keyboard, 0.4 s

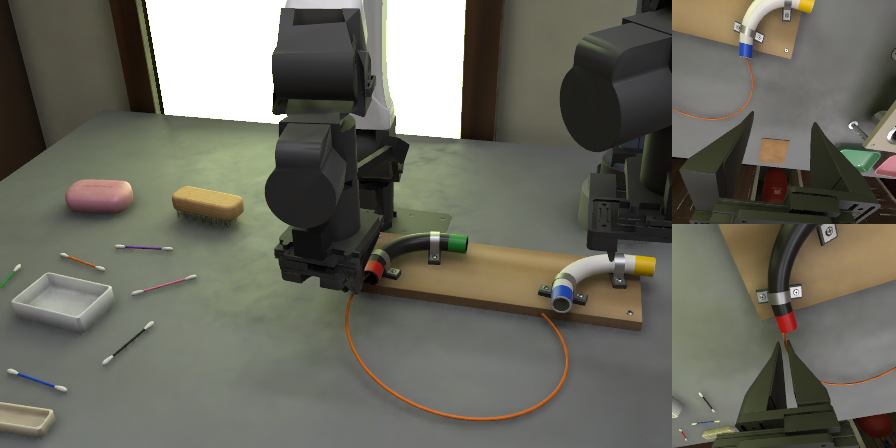R -4 456 652, 1 100 -2, 92 -2 -39, 9. L 254 358 539, 4 100 1, 96 -4 -28, 75. Camera 493, -2 51 86, 100 5 0

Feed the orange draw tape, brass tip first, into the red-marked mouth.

R> d3 w4 e2 z25
